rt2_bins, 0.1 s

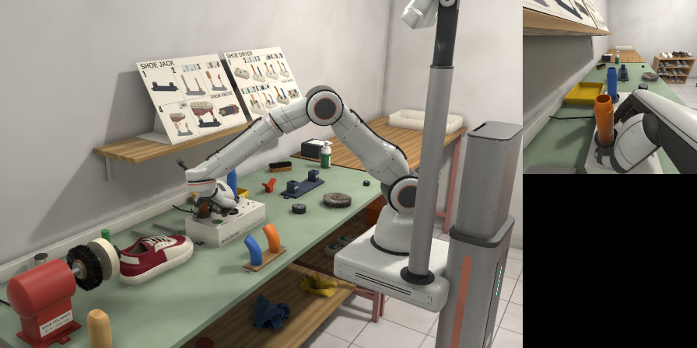R 680 218 90, 58 -9 -81, -13 -99 2, 30, tips 25 30 177, 21 99 178, 9 64 89, -15 61 79, -31 60 72. Base. Camera -444 1327 762, 59 -74 -32, -79 -62 0

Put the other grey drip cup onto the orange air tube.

0 128 129 129 128 128 128 228 127 123 130 127 132 130 128 128 128 128 128 128 128 128 128 128 128 128
